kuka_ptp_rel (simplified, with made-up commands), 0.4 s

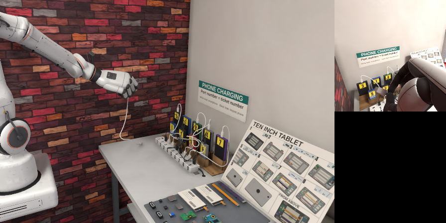R joints -37 -11 132 108 -42 -17, 580 236 327, 54 40 -74, 73 -65 19, 0, tips 24 57 156, 26 75 157, 9 64 89, -14 60 80, -31 59 72. Torso joints 568. Base. Camera 134 -944 662, 46 83 -32, 88 -48 3

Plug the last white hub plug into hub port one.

PTP_REL {A1 -0.53, A2 -5.45, A3 -0.84, A4 -17.85, A5 -1.12, A6 -6.49}
